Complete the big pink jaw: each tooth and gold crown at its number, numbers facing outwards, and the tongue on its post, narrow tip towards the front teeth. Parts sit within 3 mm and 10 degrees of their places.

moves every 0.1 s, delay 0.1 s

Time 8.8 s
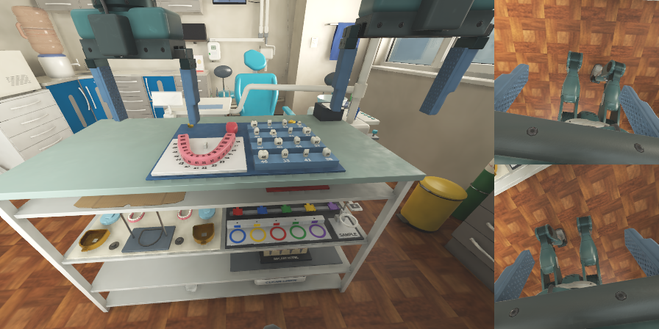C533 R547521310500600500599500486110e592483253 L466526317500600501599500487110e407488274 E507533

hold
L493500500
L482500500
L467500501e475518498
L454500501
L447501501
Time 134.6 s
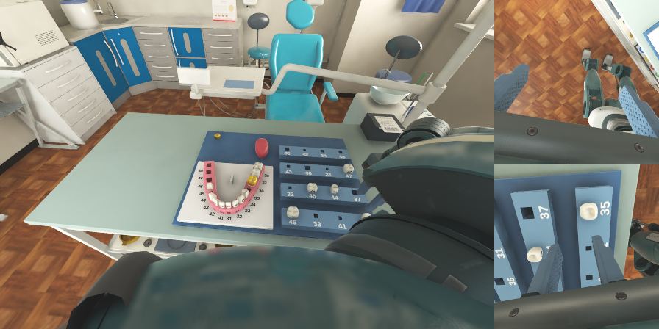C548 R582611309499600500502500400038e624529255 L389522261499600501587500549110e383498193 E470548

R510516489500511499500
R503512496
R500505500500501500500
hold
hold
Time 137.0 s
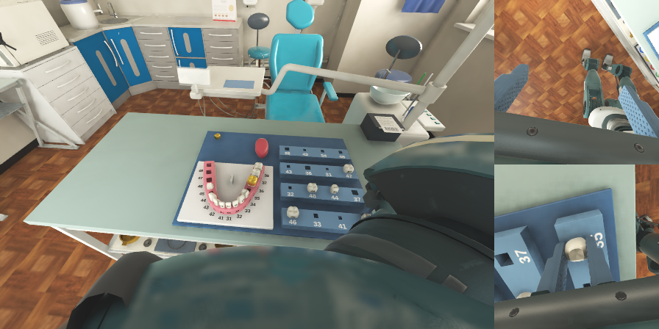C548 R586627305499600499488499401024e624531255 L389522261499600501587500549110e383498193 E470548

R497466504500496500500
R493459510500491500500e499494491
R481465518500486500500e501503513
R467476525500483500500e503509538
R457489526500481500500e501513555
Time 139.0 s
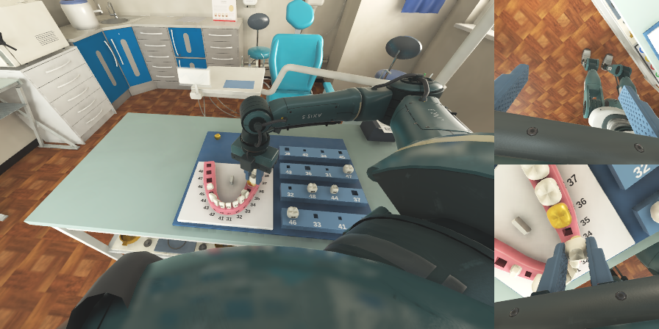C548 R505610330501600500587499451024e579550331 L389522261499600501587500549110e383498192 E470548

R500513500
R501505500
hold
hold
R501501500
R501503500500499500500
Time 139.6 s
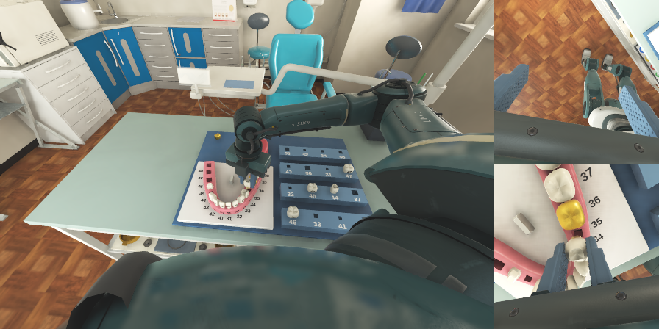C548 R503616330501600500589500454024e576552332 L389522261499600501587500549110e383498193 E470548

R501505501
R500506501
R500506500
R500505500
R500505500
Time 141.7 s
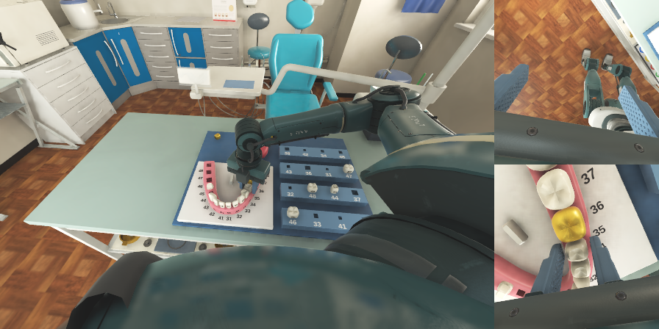C548 R503623331501600500589500454033e576555331 L389522261499600501587500549110e383498193 E470548

R497473506
R494466515
R488475528
R482490540
R479499546
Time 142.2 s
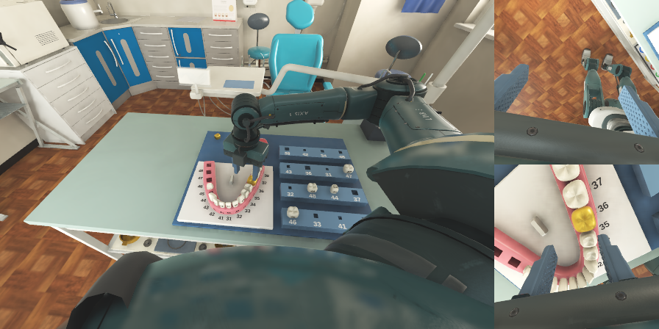C548 R500610337500600500589500454051e574550333 L389522261499600501587500549110e383498193 E470548

R479500547
R480500547
R479501548e465497507
R479501548
R479501547501500500500
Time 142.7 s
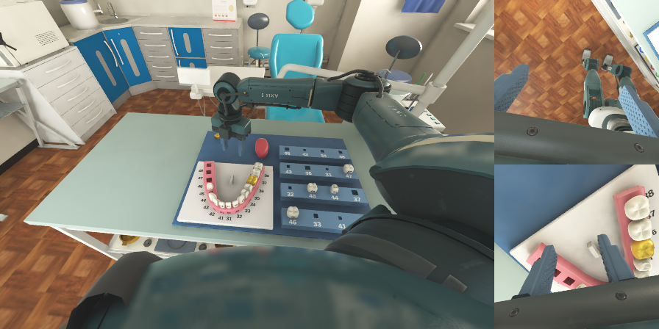C548 R489610363500600499589499454051e558550337 L389522261499600501587500549110e383498193 E470548

R480501546
R481501543
R485501535
R489501524501500499500
R495500514
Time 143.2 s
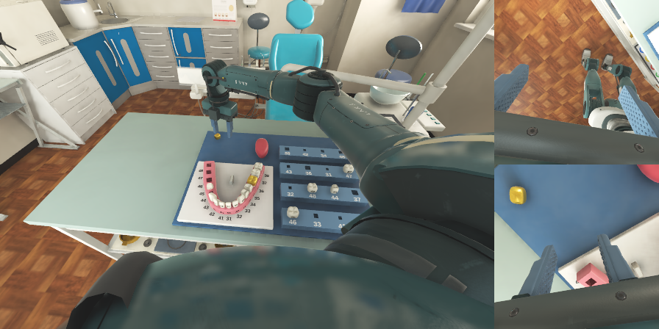C548 R479610386500600499589499454051e535549337 L389522261499600501587500549110e383498192 E470548

hold
hold
hold
hold
hold
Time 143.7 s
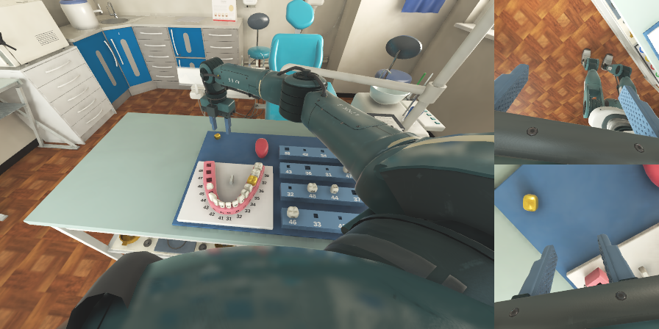C548 R478610389501600500589499454051e529549336 L389522261499600501587500549110e383498193 E470548

R501500500 B501501500
R502500500 B501502500
R503501500 B502503500
R503500499 B502503500
R504500499 B503504499
R506500500 B503505499
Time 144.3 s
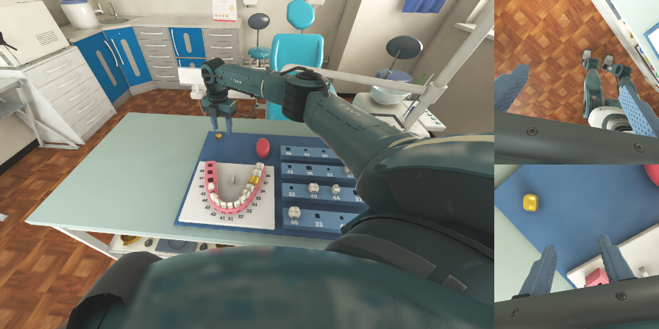C548 R479610389501600500589499454051e531549336 L389522261499600501587500549110e383498193 E470548

R507500500 B504505500
R506500499 B504506500
R507500499 B505507500
R508500499 B505507499
R509500499 B506508499
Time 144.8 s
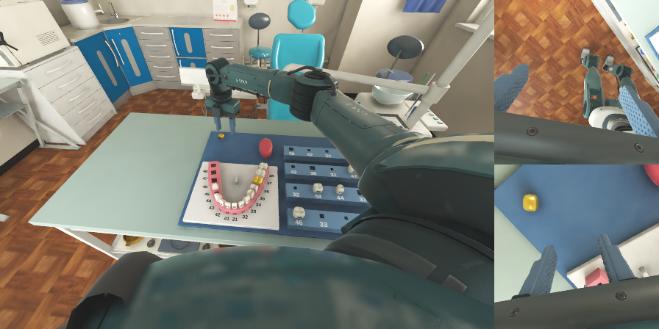C548 R483610389501600500589499454051e536549337 L389522261499600501587500549110e383498193 E470548

R511500500 B506509499
R511500500 B507509500
R510500499500499500500 B507509500
R511500499 B507510499
R512500499 B508511499
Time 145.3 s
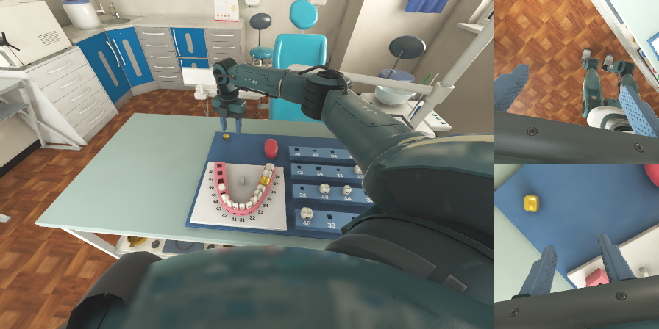C548 R488610388501600500589499455051e542549338 L389522261499600501587500549110e383498193 E470548

R513500498 B508512499
R513500499 B509512499
R514500499 B509512499
R515500499 B509512499
R515500498 B509513499
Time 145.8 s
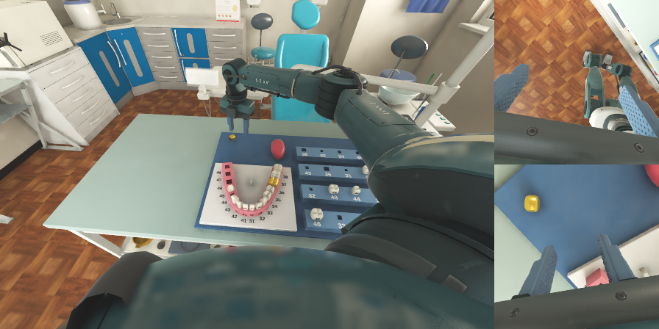C548 R495610387501600500589499455051e550549338 L389522261499600501587500549110e383498193 E470548

R514499498 B509513499
R515500499 B509514499
R516500499500499500500 B510514499
R516500499 B510514499
R516500499 B510514499
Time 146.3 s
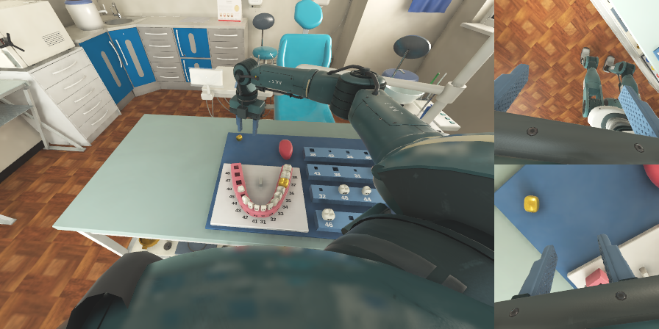C548 R504610386501600500590499455051e559549337 L389522261499600501587500549110e383498193 E470548

R516501499 B510514499
R516500498 B510514499
R516500499 B510514499
R516500499 B510514499
R516500499 B510514499
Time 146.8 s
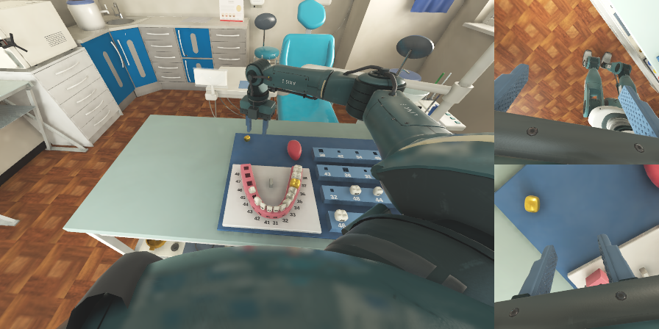C548 R512610386501600500590499456051e567549335 L389522261499600501587500549110e383498193 E470548

R515500499 B510514499
R515500499 B510514499
R515500498500499500500 B510513499
R516500499 B510513499
R515500499 B509513500
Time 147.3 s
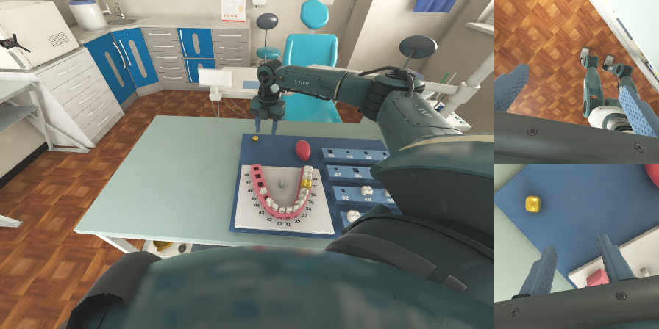C548 R521610385501600500590499456051e574548333 L389522261499600501587500549110e383498193 E470548

R514500499 B509513500
R514499499 B509512499
R514499499 B508512499
R513500499 B508512499
R512500499 B508511499
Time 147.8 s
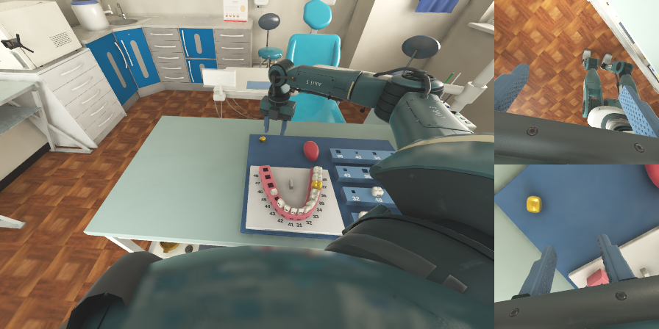C548 R529610384501600500590499456051e580548330 L389522261499600501587500549110e383498192 E470548

R512500499 B508510499
R512501499 B507510499
R511500499 B507510499
R510500499 B506509500
R509500500 B506508500
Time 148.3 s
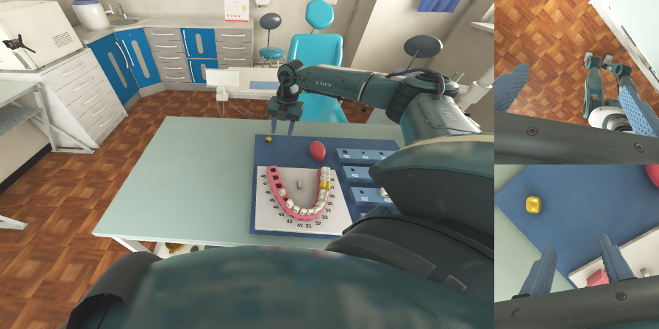C548 R535610383501600500590499456051e584547328 L389522261499600501587500549110e383498193 E470548

R509500500 B506508499
R509500500500499500500 B505507499
R507500499 B504506500
R506500499 B504506500
R506500500 B504505500
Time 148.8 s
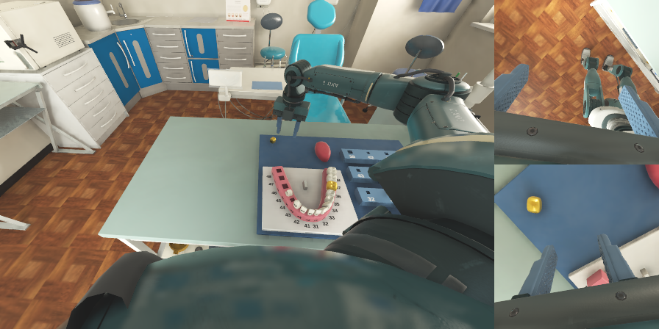C548 R540610383501600500590499457051e588547327 L389522261499600501587500549110e383498193 E470548

R505500500 B503504499
R504500500 B502503499
B502503500
R502500500 B502502500
R501500500
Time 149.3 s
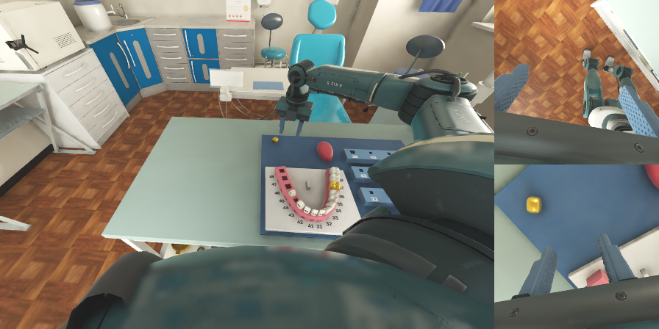C548 R542610383501600500590499457051e589547326 L389521261499600501587500549110e383498193 E470548

hold
hold
hold
hold
R492500508
